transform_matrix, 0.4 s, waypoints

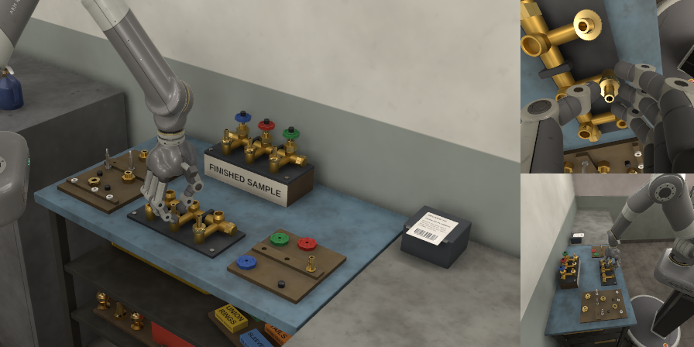R 473 104 72, 0 0 -100, -95 -32 0, 22, tips 0 -20 175, 30 17 177, 0 25 178, -30 17 177. Base. Camera 324 -1283 917, 22 85 -48, 97 -24 2
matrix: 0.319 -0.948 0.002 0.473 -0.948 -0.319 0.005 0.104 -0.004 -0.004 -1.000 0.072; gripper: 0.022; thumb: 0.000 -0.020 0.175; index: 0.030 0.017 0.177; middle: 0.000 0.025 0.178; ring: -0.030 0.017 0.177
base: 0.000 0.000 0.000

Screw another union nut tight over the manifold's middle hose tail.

matrix: 0.159 -0.987 0.003 0.473 -0.987 -0.159 -0.004 0.103 0.004 -0.003 -1.000 0.070; gripper: 0.007; thumb: 0.000 -0.019 0.175; index: 0.030 0.019 0.177; middle: 0.000 0.017 0.176; ring: -0.030 0.019 0.177
